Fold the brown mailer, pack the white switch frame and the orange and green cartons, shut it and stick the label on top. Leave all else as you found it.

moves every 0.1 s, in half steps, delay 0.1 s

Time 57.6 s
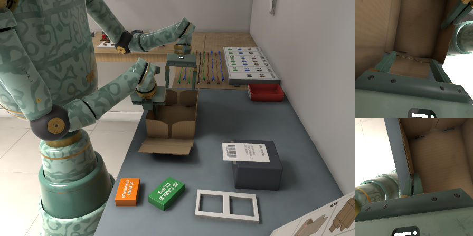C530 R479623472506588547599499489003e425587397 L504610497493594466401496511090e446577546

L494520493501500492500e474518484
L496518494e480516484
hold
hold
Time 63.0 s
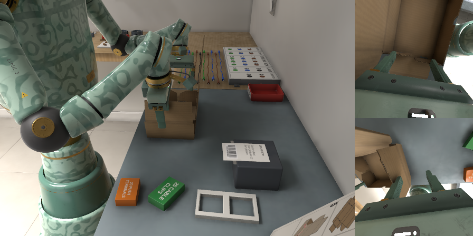C530 R492600423504597526490526404062e439572367 L503610496497594465401501510089e442580545

hold
hold
hold
hold
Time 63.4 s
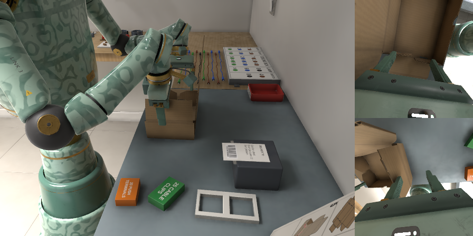C530 R492599425503597524490524404062e440572367 L503610496497594465401501510089e442580545

R504498534496500500508 L496518500502502501496
R508500563493500502500e537500548 L494518500
R509510567e526508555
R507522554e507514550
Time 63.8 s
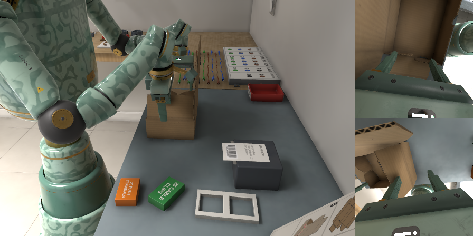C530 R493599432503598521490522403070e444572372 L503611496497594466401501511084e442580545

R504536540500500500500e494518545 L496516500502500501500
R504544536e489520541
R504546536497500501500e492518540
R503546533493500502492
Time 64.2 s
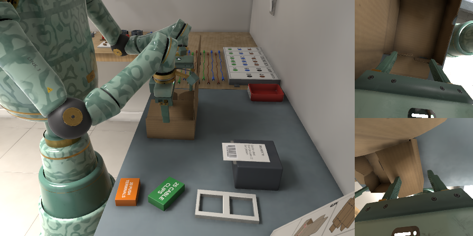C530 R494608442502598520489520403069e444575382 L503611496497594465401501511084e442580545

R503546520489500500500
R502548505487500501490
R500544496487500501500
R498544493487500501487
